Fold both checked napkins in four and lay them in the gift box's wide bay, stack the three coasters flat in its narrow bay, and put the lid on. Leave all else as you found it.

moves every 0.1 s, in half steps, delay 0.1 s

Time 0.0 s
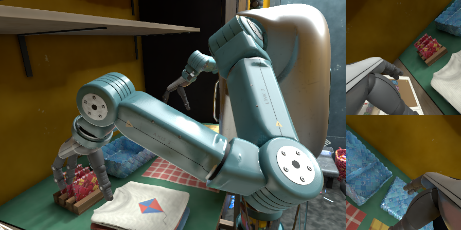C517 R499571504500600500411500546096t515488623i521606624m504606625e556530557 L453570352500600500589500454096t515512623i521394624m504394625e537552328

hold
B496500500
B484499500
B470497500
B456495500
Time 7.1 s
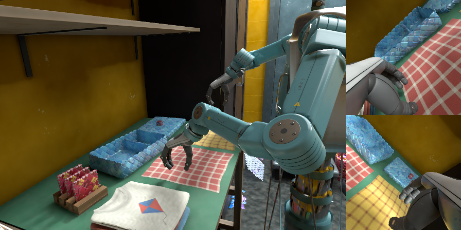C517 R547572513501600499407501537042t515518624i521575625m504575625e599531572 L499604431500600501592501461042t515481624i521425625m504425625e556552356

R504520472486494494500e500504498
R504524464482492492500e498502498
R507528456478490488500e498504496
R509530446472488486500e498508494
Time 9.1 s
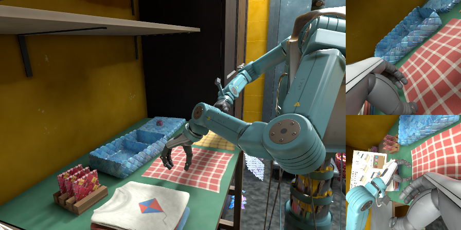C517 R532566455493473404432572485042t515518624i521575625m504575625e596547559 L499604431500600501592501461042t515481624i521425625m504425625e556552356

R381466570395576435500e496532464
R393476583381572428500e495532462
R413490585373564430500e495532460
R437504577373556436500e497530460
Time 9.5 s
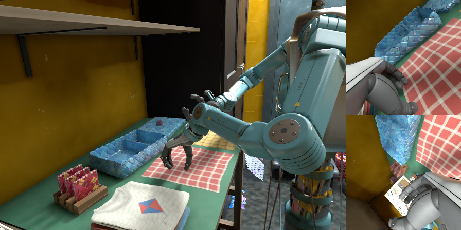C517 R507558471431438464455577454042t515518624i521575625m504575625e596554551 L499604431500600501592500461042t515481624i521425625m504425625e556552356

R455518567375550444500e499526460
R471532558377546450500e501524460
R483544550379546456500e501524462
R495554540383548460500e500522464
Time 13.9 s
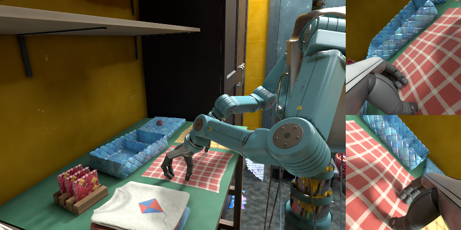C517 R523613482499600500408499540042t515518624i521575625m504575625e601570521 L500613429500600500592500460042t515482625i521425626m504424625e558554356

Ri500495500 Li500506500
R500506502t500505500i500495500m500495500 L502508498i500506500m500505500
Rt500505500i500495500m500495500 Lt500494500i500506500m500505500
Rt500505500i500495500m500495500 Lt500494500i500506500m500505500
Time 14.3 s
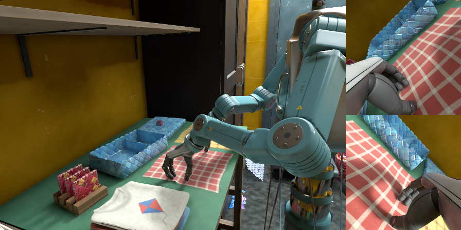C517 R523613482500600500408500540032t515522625i521568625m504569625e601570521 L500612429500600500592500460032t515478625i521432626m504430625e558554356

Rt500505500i500495500m500495500 Lt500494500i500506500m500505500
Rt500506500i500495500m500495500 Lt501493499i500506499m500505500
Rt500506500i500495500m500495500 Lt501493499i500507499m500505500
Rt500507500i500495500m500495500 Lt501493500i500506500m500505500
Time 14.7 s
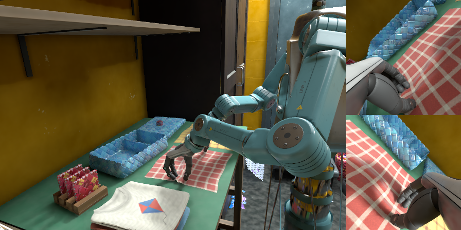C517 R523612482499600500408500540022t515526625i521562625m504563625e601570521 L500613429500600500592500460020t515473625i521438625m504437625e558554356

Rt501507500i500495500m500495500 Lt500495500m500505500
Rt501507499i500494500m500495500 Lt500495500i500505500m500505500
Rt500507499i500494500m500495500 Lt500494500i500507500m500505500
Rt500507500i500494500m500495500 Lt500494500i500506500m500505500
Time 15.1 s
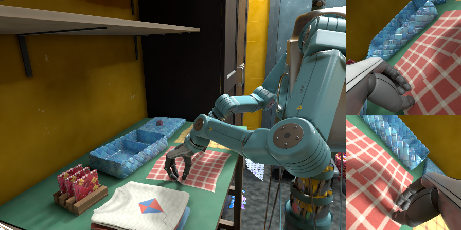C517 R523612482499600500408499540009t515532625i521556626m504557625e601570521 L500612429499600500592501460010t515468625i521444626m504443625e558554356

Rt500505500i500494500m500495500 Lt500494500i500507499m500505500
Rt500506500i500493499m500495500 Lt500493499i500508498m500505500
Rt500507499i500494498m500494499 Lt500493499m500506499
Rt500503499m500494499 Lt500498499m500506499
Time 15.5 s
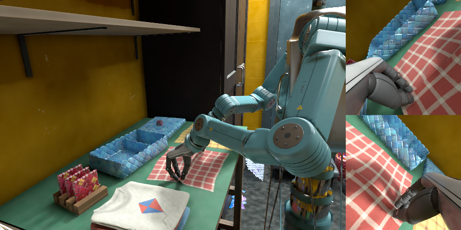C517 R523612482499600500408499540002t515535625i521551626m504553626e601570521 L500612429500600500592501460001t515464625i522449626m504448626e558554356

Rt501506499m500497499 Li499502499m500506499
Rt501512497i499495498m500496498 Lt501492498i499504499m500502499
Rt502516495i499493497m500496497 Lt501487497i499506498m500502498
Lt501485496i499508497
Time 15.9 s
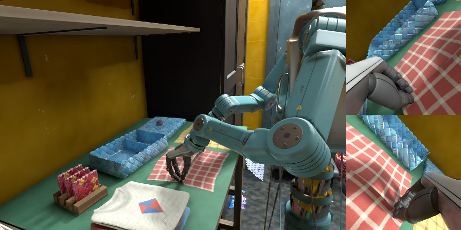C517 R523612482499600500408499540000t514535626i521548625m504548624e601570521 L500612430500600500592501460000t515464625i522449626m504449626e558554356

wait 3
Rt502514496
hold
R502502502 L498504498
R502494502 L498496498
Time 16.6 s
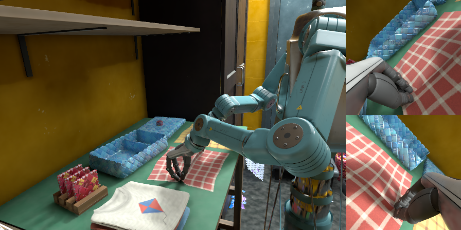C517 R523612482499600500408499540000t513538625i521545624m504547623e601570521 L500612430500600500592500460000t514464625i522450626m504449625e558554356

R500486500 L498488498
R498480500 L500484498
R500486500 L500488500
L500494500
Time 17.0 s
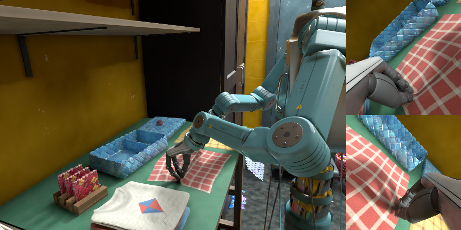C517 R523609482499600500408499540000t513539624i521545624m504548624e601570521 L500610429500600500592500460000t514462625i522450625m504449625e558553356

Ri500500499
hold
hold
Rt503506498i500501500m500501501
Rt502504499i500503501
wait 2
Ri501502500
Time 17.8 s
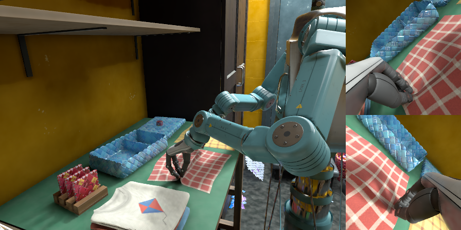C517 R523609482499600500408499540000t513539624i521547624m504549624e601570521 L500610429500600500592500460000t514462625i522451625m504449625e558553356

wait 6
Rt501504498
Ri500503500
hold
Rt501504499
R498500498t501498500i501509502m500507501
Rt501486501i503522503m499518502
R498498496t501477500i502531502m500527501
Rt501478500i500524500
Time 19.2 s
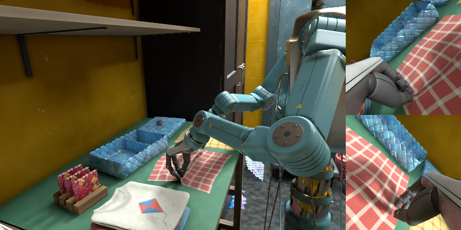C517 R522609482499600500408499540022t514528625i523565628m503565626e601570520 L500610429500600500592500460000t514462625i522451625m504449625e558553356

R500500496i499515498m501514499
R498500496t500495500
Rt500499500i499502499
R498498496
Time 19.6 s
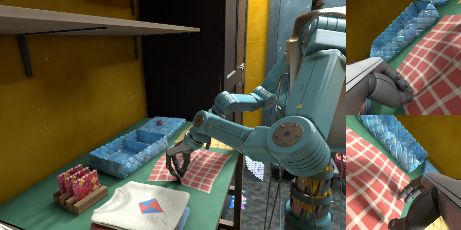C517 R522609481499600500408499540049t514515624i522579626m504578625e600569520 L500610429500600500592500460000t514462625i522451625m504449625e558553356

Rt501501500i499499500
R498498496
hold
R498500496e494496504
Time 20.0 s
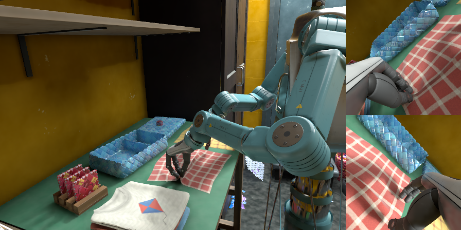C517 R522609480499600500408499540048t515515624i521578626m504579625e600569519 L500610429500600500592500460000t514462625i522451625m504449625e558553356

R500500496e492494508
R500500496e492494508
hold
hold
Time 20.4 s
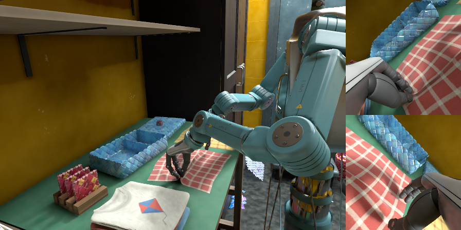C517 R522609480499600500408499540048t515515624i521578626m504579625e598568520 L500610429500600500592500460000t514462625i522451625m504449625e558553356

R500500500
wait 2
R500508500
R500516500
R500522500
R500520500
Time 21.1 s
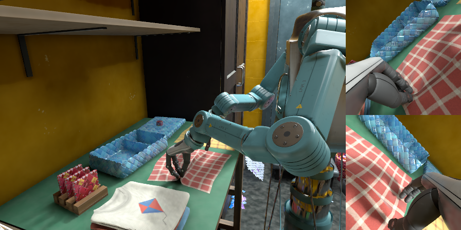C517 R522611480500600500408500540048t515515624i521578626m504579625e599569520 L500610429500600500592500460000t514462625i522451625m504449625e558553356

R500514500
hold
hold
Rt500502500i500497499m500498500
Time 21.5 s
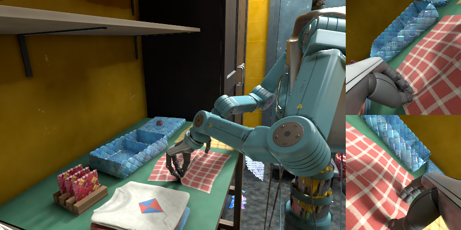C517 R522613480499600500408499540048t515515624i521578626m504579625e599569520 L500610429500600500592500460000t514462625i522451625m504449625e558553356

Rt500505500i500494499m500495500
Ri500495500
Ri500496500m500495500
R500506502500500500500t501504500i500496500m500496500
Rt501504500i500496500m500496500
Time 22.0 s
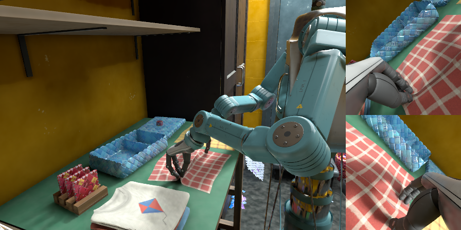C517 R522613479500600500408500540040t514517624i521572625m504573625e599569520 L500610429500600500592500460000t514462625i522451625m504449625e558553356

Rt501505500i500496500m500496500
Ri500496500m500496500
Rt501505500i500496500m500496500
Rt501505500i500496500m500496500
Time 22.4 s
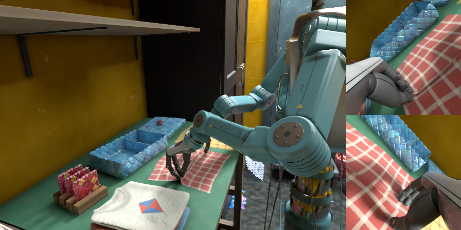C517 R522613479500600500408500540033t515520624i521567625m504568625e599569520 L500610429500600500592500460000t514462625i522451625m504449625e558553356

Rt500505500i500496500m500496500
Rt500506500i500496500m500496500
Rt500506500i500496500m500496500
Rt500506500i500496500m500496500
